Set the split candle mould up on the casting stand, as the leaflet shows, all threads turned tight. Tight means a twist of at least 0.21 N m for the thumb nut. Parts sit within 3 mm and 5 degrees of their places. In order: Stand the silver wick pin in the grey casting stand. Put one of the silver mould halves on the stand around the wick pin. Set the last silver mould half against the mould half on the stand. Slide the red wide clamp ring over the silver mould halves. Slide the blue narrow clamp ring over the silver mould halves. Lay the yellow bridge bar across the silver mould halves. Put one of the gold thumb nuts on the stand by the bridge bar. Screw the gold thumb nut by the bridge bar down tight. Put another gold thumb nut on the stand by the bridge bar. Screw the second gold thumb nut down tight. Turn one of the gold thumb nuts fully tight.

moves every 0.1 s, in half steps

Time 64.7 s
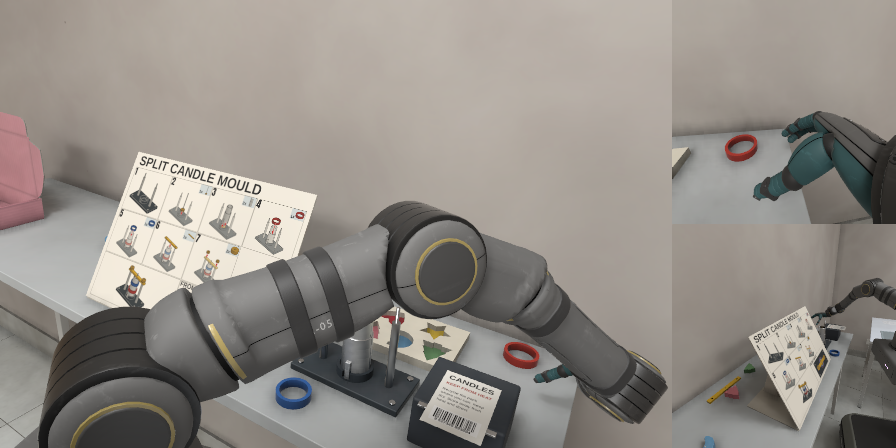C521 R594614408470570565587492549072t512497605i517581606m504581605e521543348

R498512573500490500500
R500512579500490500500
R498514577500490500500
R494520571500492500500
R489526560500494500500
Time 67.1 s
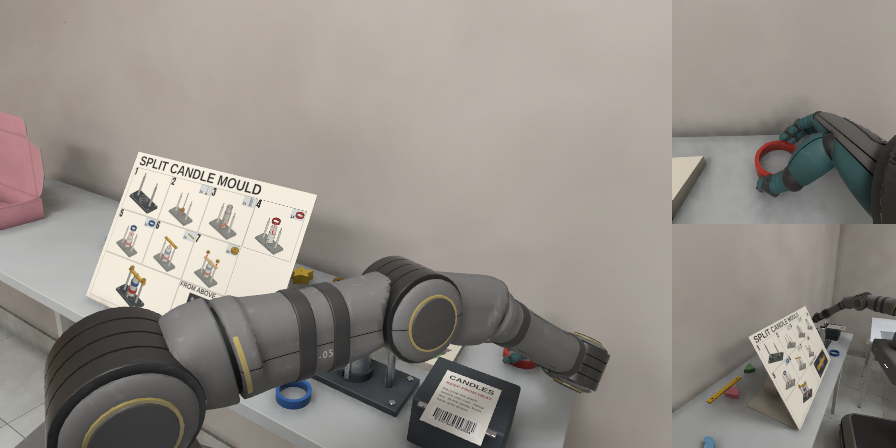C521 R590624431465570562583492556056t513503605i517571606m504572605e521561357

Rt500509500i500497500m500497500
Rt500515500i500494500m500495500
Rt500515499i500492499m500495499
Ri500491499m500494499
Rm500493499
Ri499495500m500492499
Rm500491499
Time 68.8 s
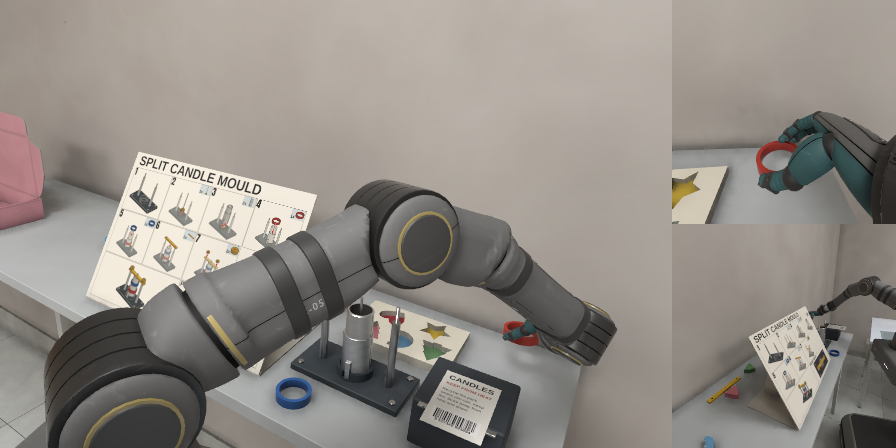C521 R584607423466570562583492555050t513508605i518567605m503573605e516538355

R470444465
R481462477
R489480488
hold
hold
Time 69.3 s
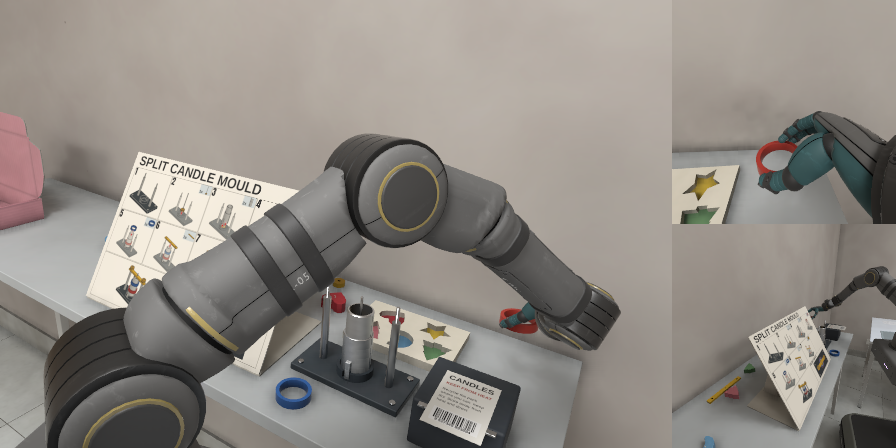C521 R580599418465570562583492556050t513508605i518567605m503573605e512529352

R500500500500498500500
hold
hold
hold
R493492505493502505500
R486484508486504508500
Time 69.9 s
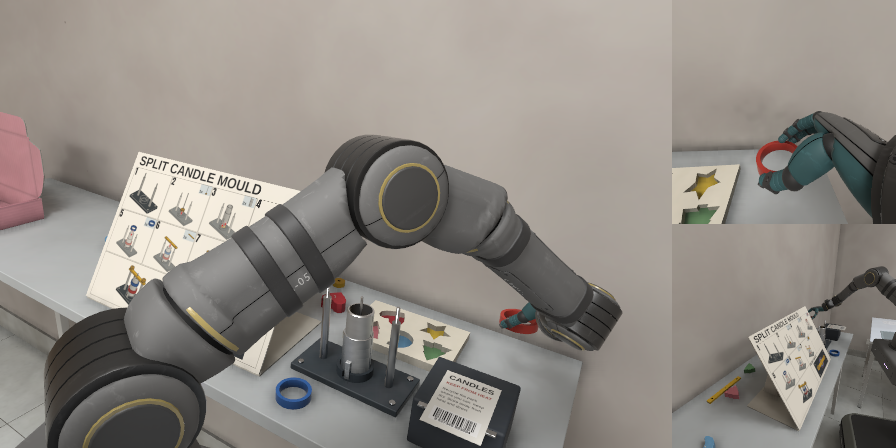C521 R580599418465571561582493556050t513508605i518567605m503573605e512529353

R475474510476510512500
R468470510473516514500
R459464512470524514500
R454460511469528512500t498512499m502491499
R445456509471532508500
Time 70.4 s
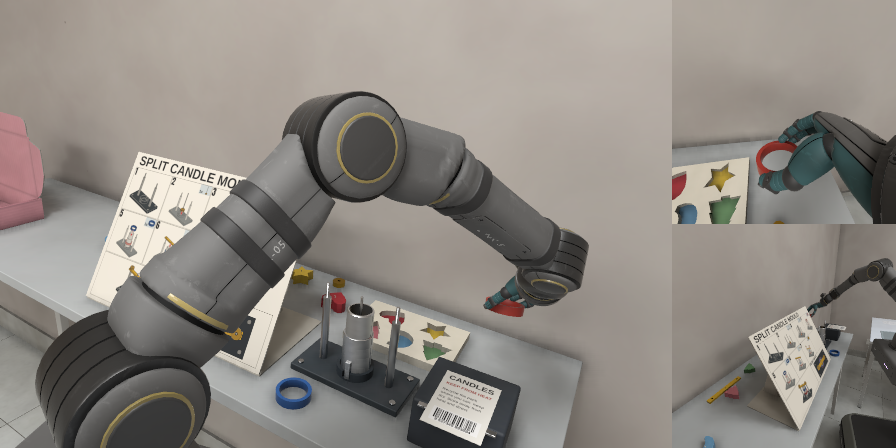C521 R572593420465578551589511545050t513508605i518567605m503573605e501521357

R437456508475534503500
R432456504485538496500
R431458503495536489500
R440466498504530488500
R454478498506522488500t501512499
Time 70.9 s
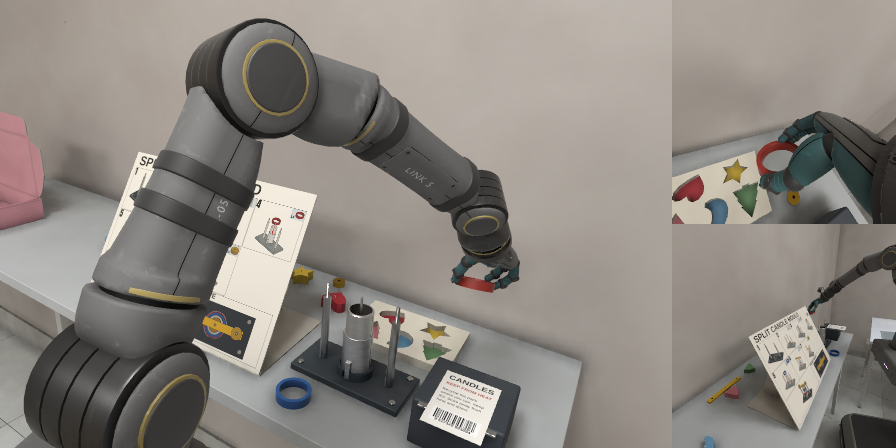C521 R559584421480584551598511519050t512508605i518567605m504573606e482509355

R474490499
hold
hold
hold
R487494499504506495500
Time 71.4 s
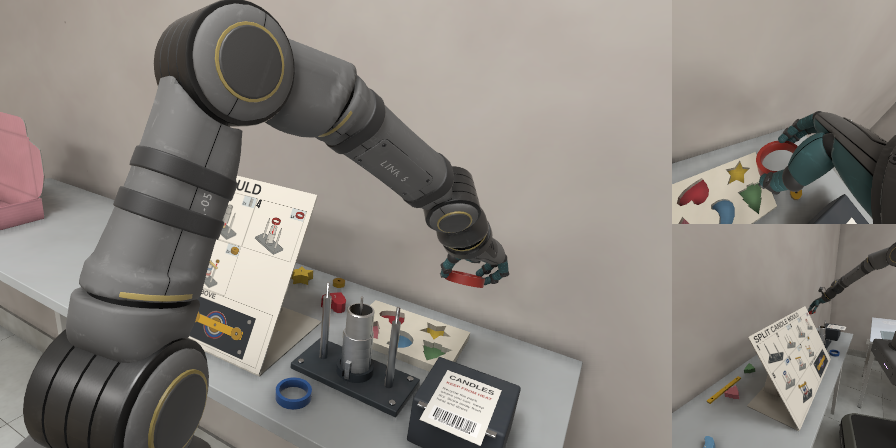C521 R556582421486583553599508514050t513508605i518567605m504573606e478507352

R476490497509512491500
R462486495515518487500
R455488492517522486500
R451488490520524483500e490478438
R446486489525526480500
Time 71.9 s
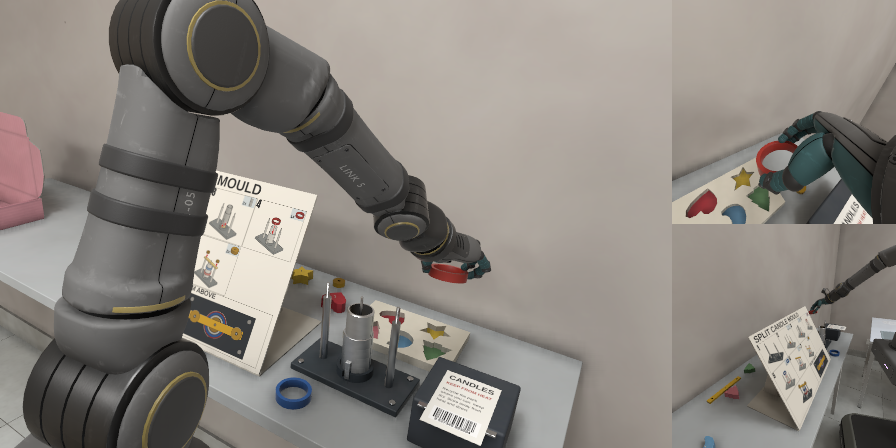C521 R548580420503577564600497499050t513508605i518567605m504573606e474503344

R444482491528526477500
R438484492529526479500
R434488490529530482500
R430492488528532485500t501512499i499497500
R425494485524536488500
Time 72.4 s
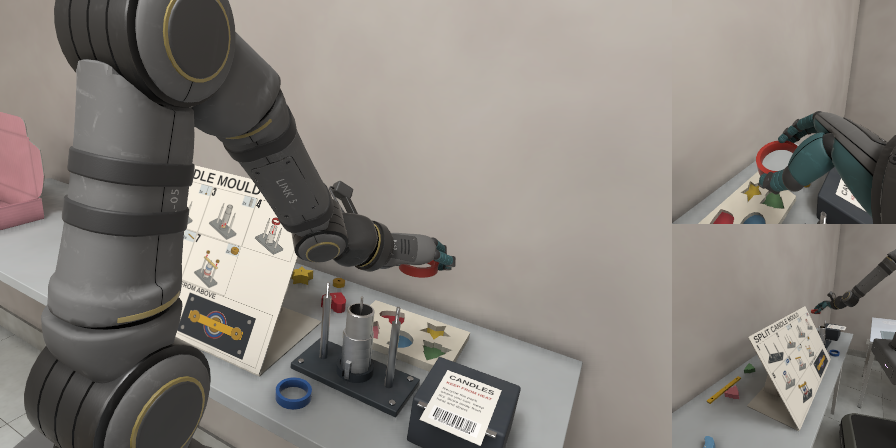C521 R535576417529559575596485475050t513508605i518567605m504573606e469501337

R418498482518540494500
R416506481508544501500
R417516483496544508500
R429534487486534512500
R448554493480522514500
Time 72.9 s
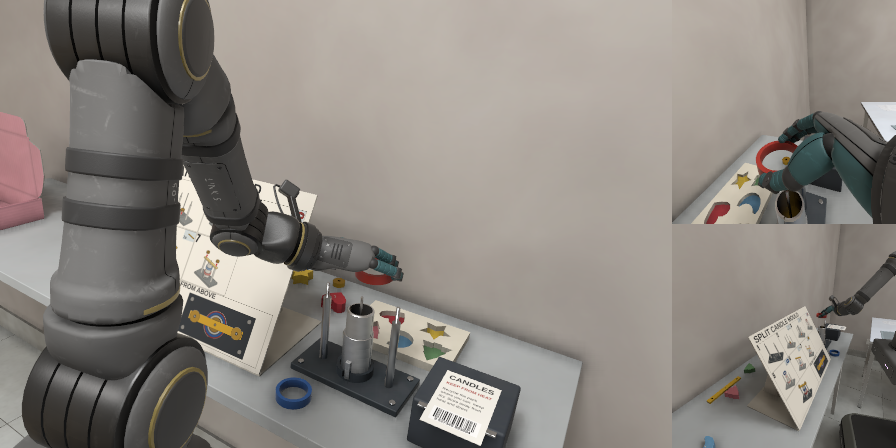C521 R518579413548559565585487449050t513508605i518567605m504573606e466501340

R470566496484510512500
R487568499
R496552501
hold
hold
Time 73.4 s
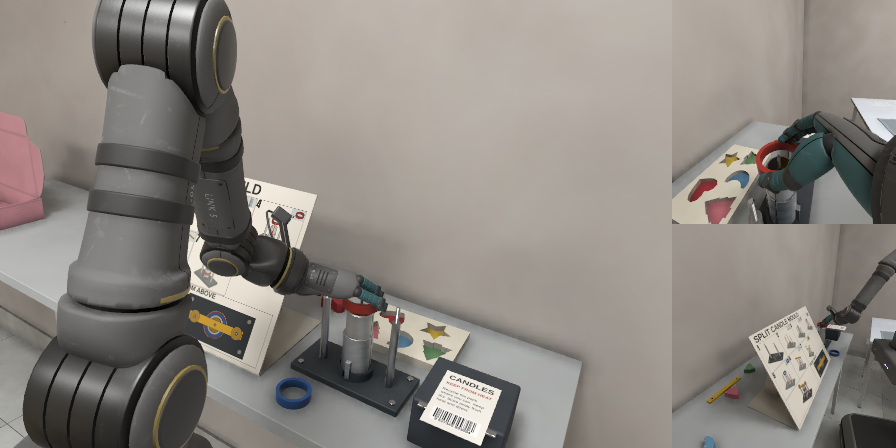C521 R515590413547565560584488447050t513508605i518567605m504573606e469504349

hold
R503500500
R503506500502500499500
R504512499504500499500
R503522500
R503532500
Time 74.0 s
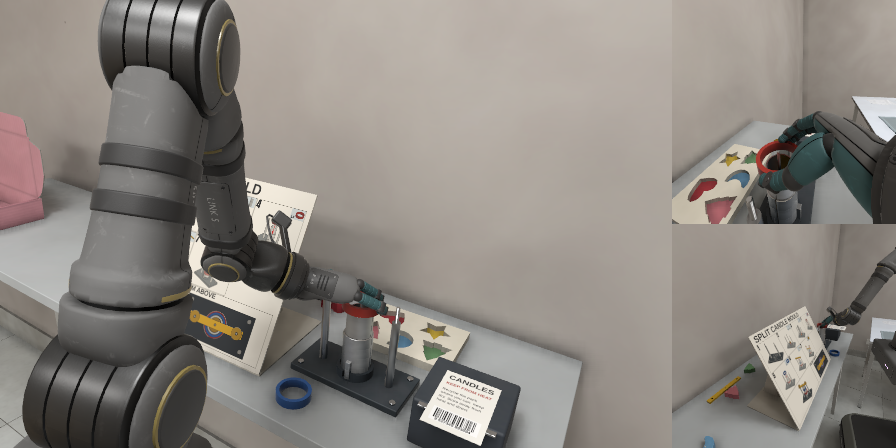C521 R515592413548563561584488447050t513508605i518567605m504573606e469504351

R502544499502500499500
R502552499
R500548500
R501538502
R501534502
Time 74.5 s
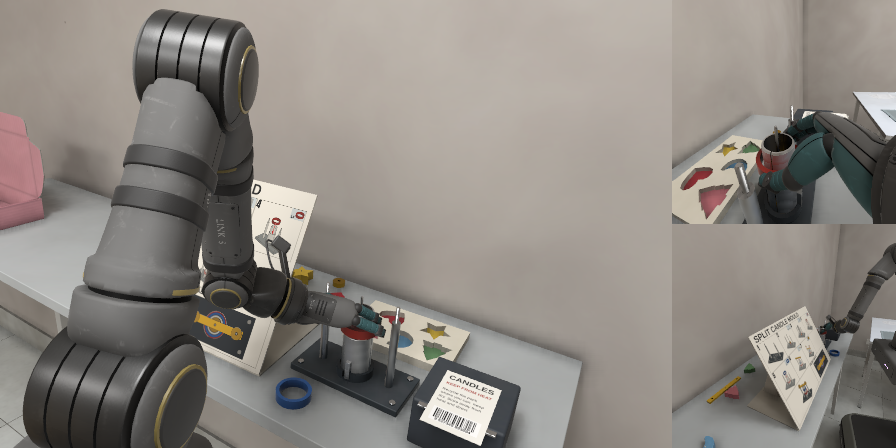C521 R516602413548563561584488447050t513508605i518567605m504573606e472509360

R500536500
R500542500
R500546500
R503540500
R502530499
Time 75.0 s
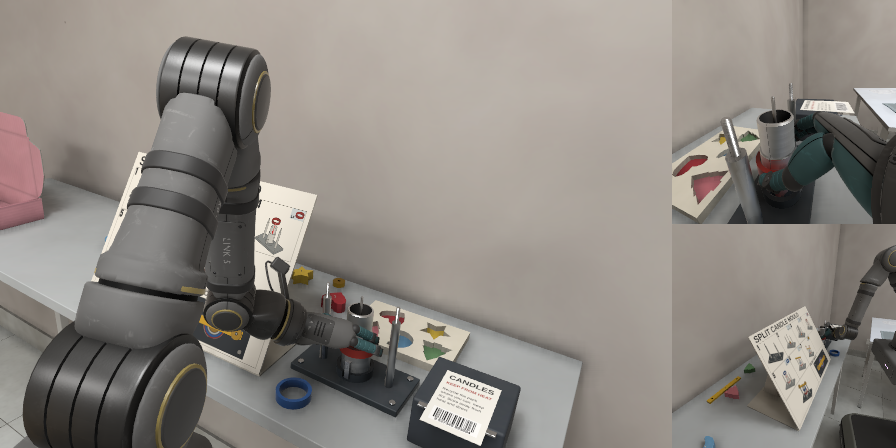C521 R516611413548563561584488447050t514508605i518567605m504573606e474514367

R502516499
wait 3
Rt500506500i499498500m500495499
Rt499500500i500499500m500499500
Rt500499500i500501500m500501500
Rt500499500i500502500m500502500
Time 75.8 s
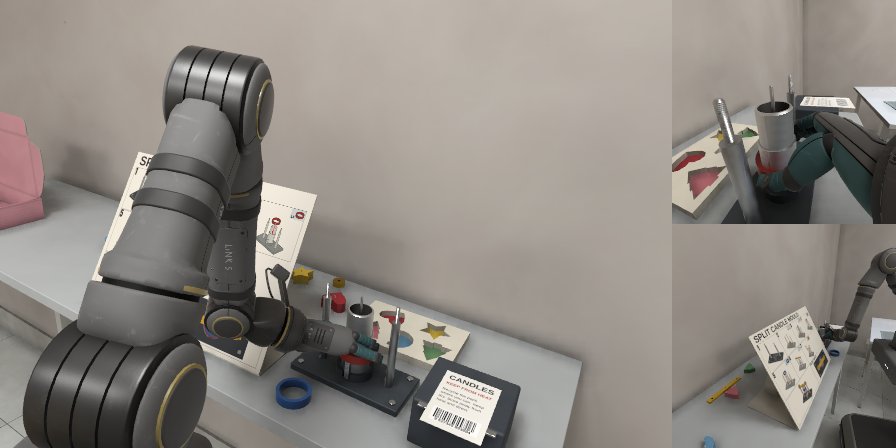C521 R516613413548563561584488447053t514506605i518568606m504574606e474516369

Rt500498500i500503500m500502500
Rt500497500i500504500m500503500
Rt499492500i500513500m500508500
Ri500511500m500506500
Rt499496500i500507500m500502500
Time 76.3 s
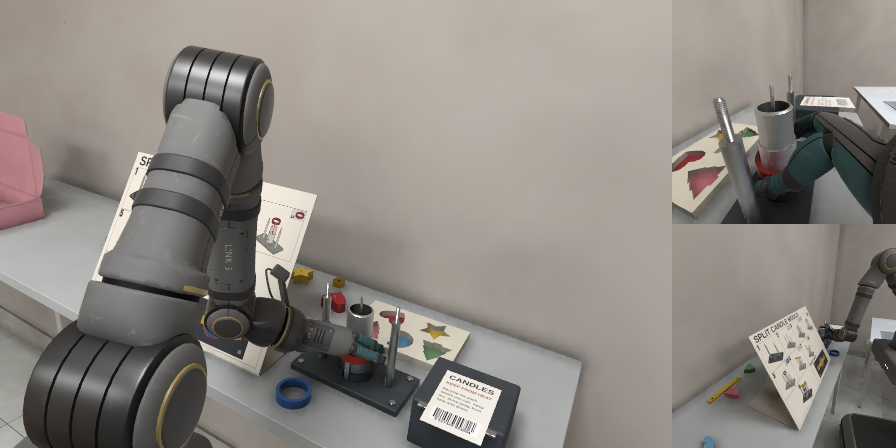C521 R516613413548563561584488447070t513499605i518580606m503582606e474516369

hold
hold
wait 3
R494490492
R486480480
R474466467
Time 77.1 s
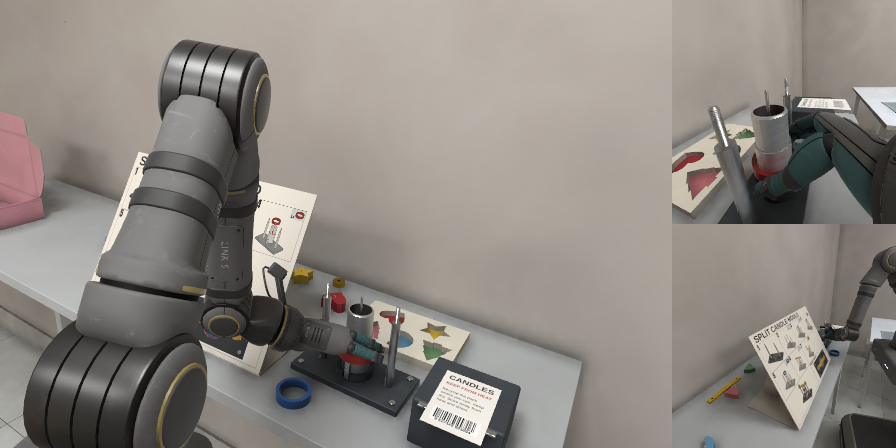C521 R514611411548563561584488447069t513499605i518581606m504580606e473514367

R463456455498502501500t500501500i500499500m500498500
R446452448496512505500t500503500m500499499
R428456443491522511500t500511501i500494501m500497500
R406474447489530515500t499500500i500500499m500500499
R392494452486536518500t500506500i500496500m500497500
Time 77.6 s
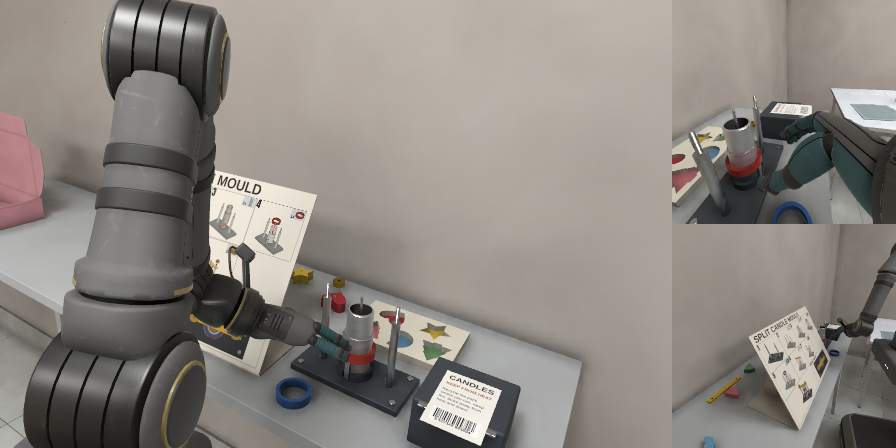C521 R500602399551568552577491437061t513504605i518577606m504578605e467506355

R387518458484538519500t500495499i500502499m500501500
R396536468484538519500
R435548485487530516500m500501500
R476550500491522511500
R500536507e515526538
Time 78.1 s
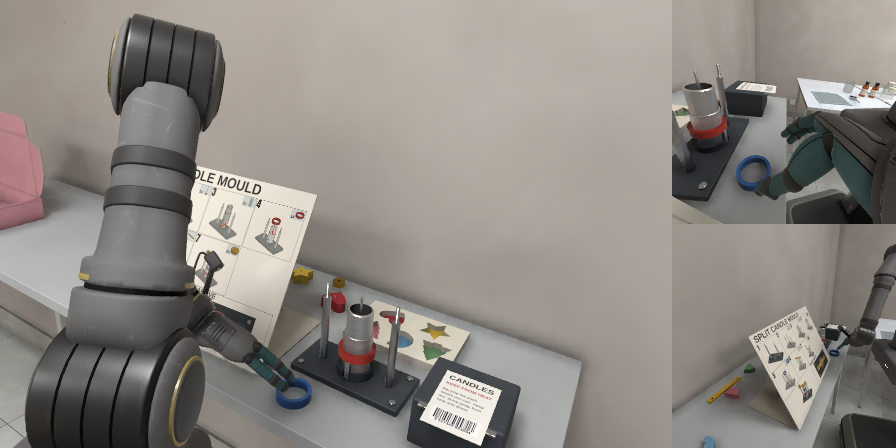C521 R484611394553578534562492422066t513500604i518579605m504578605e464510363

hold
hold
hold
hold
R510514507
R519526513500500503500
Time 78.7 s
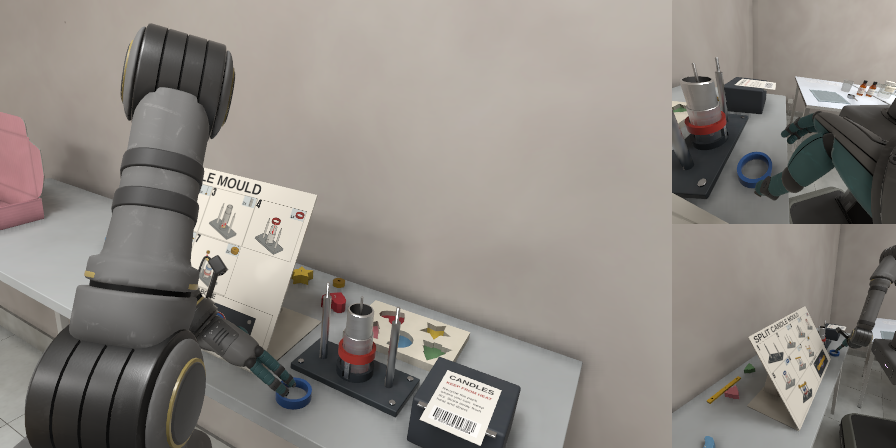C521 R485612395553578533561492422066t513500604i518579605m504578605e466512366

R528540519
R531544520
R529540516
R525534514
R520526510
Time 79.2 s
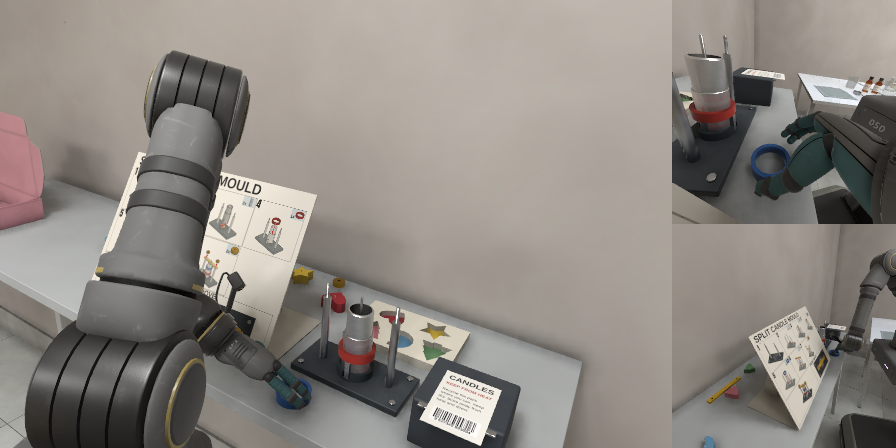C521 R490621398552579533561492421066t513500604i518579605m504578605e468518373

R516522508
R511512505
R505506504
hold
hold
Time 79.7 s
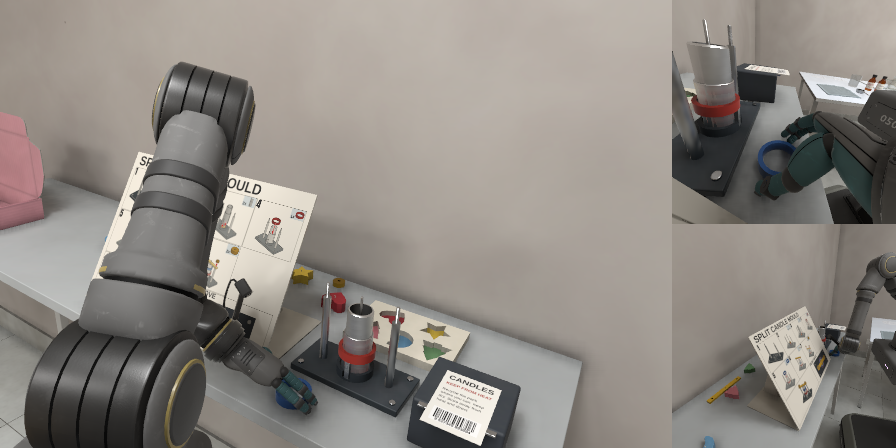C521 R492624400552579533561492421066t513500604i518579605m504578605e469520375

hold
Rt499506500i500494500m500495500
hold
Rm500495500
Rt500505500i500494500m500495500
Rt500505500m500495500
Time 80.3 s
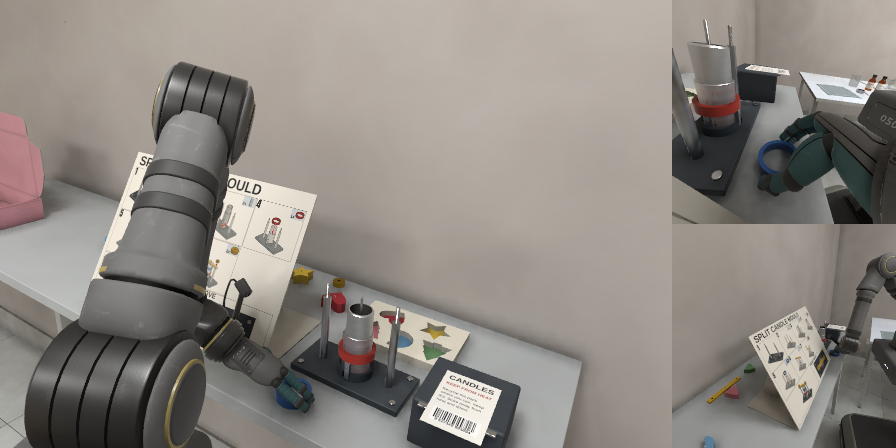C521 R492624400552579533561492421053t513507604i518571605m504573605e469520375

Rt500505500i500495500m500495500
Rt499500500i500499500m500495500
Rm499500500
Rt500506500i500496500m500499500
Rt501512500i500493500m500498500
Rt501516499i499491500m500496500
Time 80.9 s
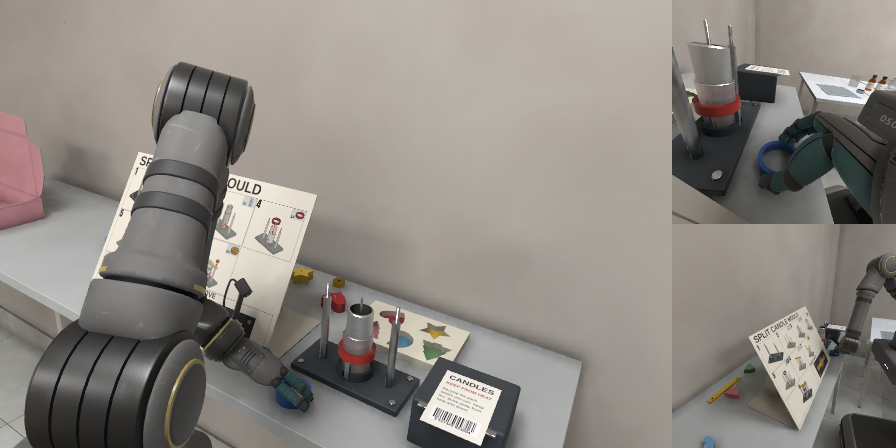C521 R492624400552579533561492422049t513508605i518569605m504571605e469520375

Ri499491499
Ri499490499m500494499
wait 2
R502488499
R502472499
R503448500500496500500
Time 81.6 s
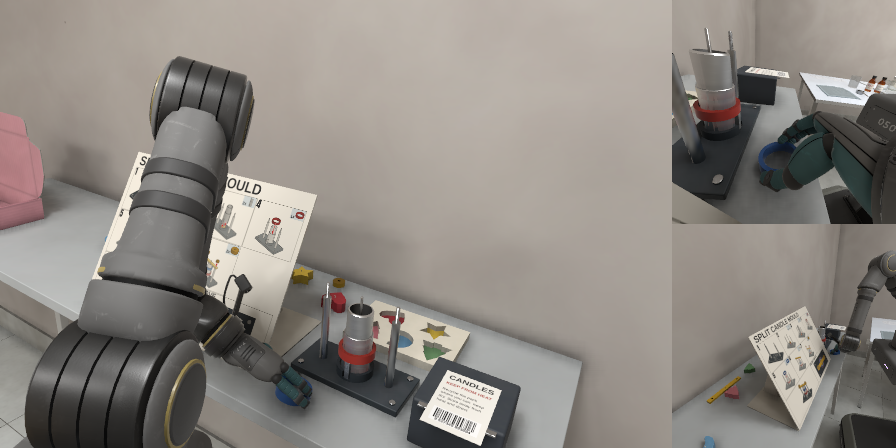C521 R492621400552579533562492422045t513510605i518565605m503571605e469519373

R504428502500494500500t500515498m500491499
R510404503500488500500
R513388505500484500500
R521380509500482500500
R529380514499482498500
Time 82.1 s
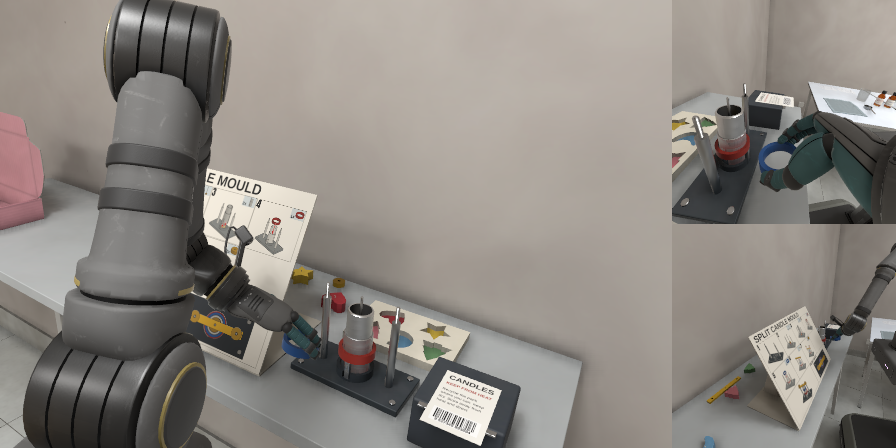C521 R495599401548579538569493428045t513511605i518565605m503571606e467506356

R537384518499482498500
R546388524499482498500
R559396531500480500500
R569412539500480500500
R580450544500480500500
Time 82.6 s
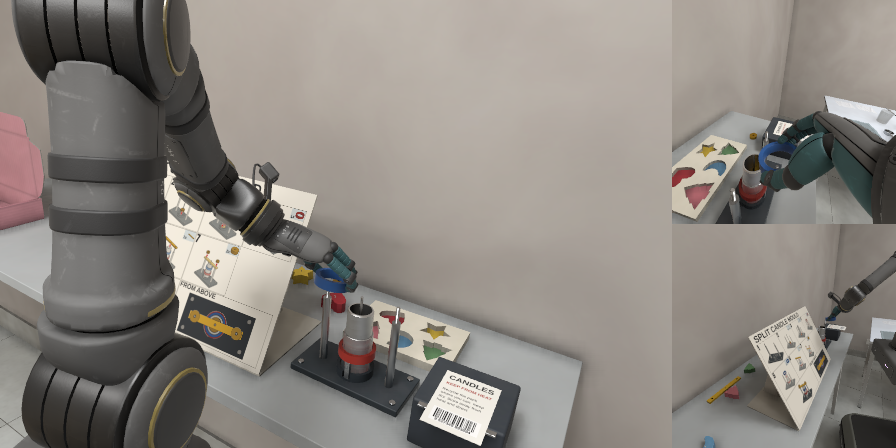C521 R506577407542579544579493439045t513511605i518565605m503571606e463500336

R581494545500482497500
R562540535502484499500
R537570521500488500500
R515578507500492500500
R504568502
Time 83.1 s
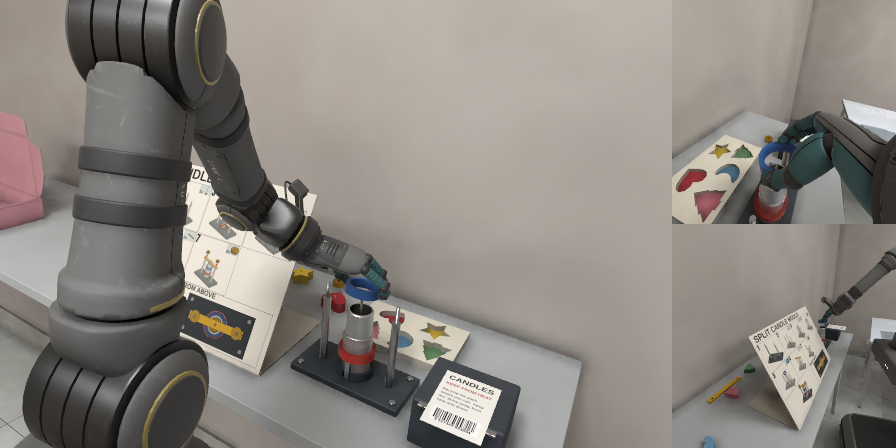C521 R516586413538579548584492447045t513511605i518565605m503571606e468502343

R500542500
hold
R500506500
hold
hold
R500500500503500498500
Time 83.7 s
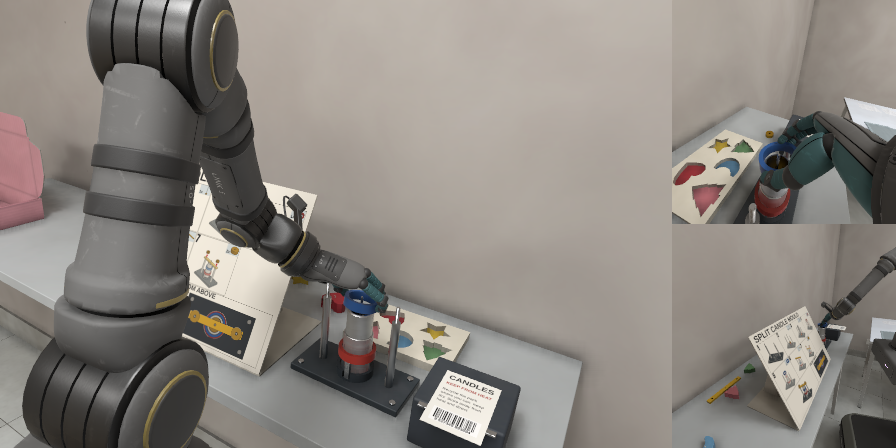C521 R516590413538579548585492447045t513511605i518565605m503571606e469503346

R500500500507500493500
R498502501511500487500
R498502501514500485500
R500502500514500485500t499514498m501491498
R500502500511500487500
